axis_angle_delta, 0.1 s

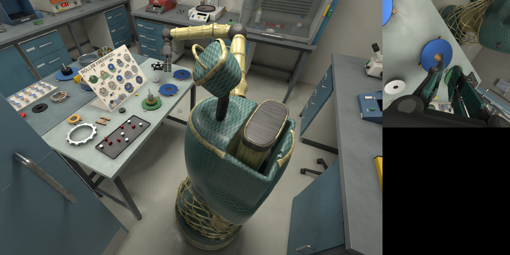R 658 -357 148, -35 51 -79, -46 64 62, 19. Base. Camera -162 536 837, 38 -56 -74, -82 -57 2

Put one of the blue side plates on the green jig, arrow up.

position: 0.6 -3.1 -3.6; rotation: 0.67 0.50 -0.54 7.3
base: 0.0 0.0 0.0
